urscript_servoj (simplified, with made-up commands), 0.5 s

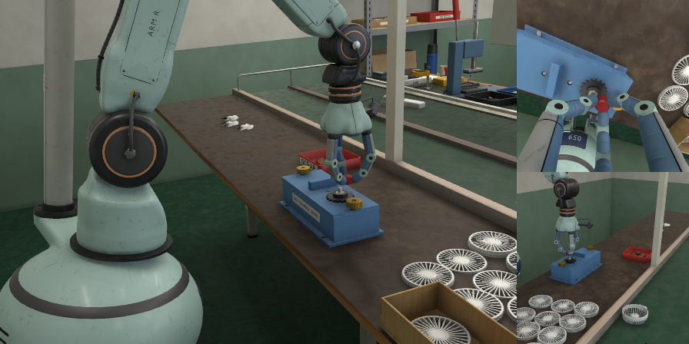R joints 15 5 121 4 42 94, 354 -101 120, 0 -1 -100, -37 -93 1, 16, tips 0 -17 146, 14 8 146, -13 8 146. Torso joints 155. Camera -306 -776 466, 53 78 -33, 82 -58 -7
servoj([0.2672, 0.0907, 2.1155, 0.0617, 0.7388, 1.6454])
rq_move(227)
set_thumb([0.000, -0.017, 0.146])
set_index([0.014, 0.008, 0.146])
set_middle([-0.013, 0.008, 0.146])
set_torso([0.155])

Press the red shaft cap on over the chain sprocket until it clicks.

servoj([0.2252, 0.0957, 2.1409, 0.0617, 0.7101, 1.6860])
rq_move(253)
set_thumb([0.000, 0.000, 0.137])
set_index([-0.007, -0.004, 0.133])
set_middle([0.007, -0.004, 0.133])
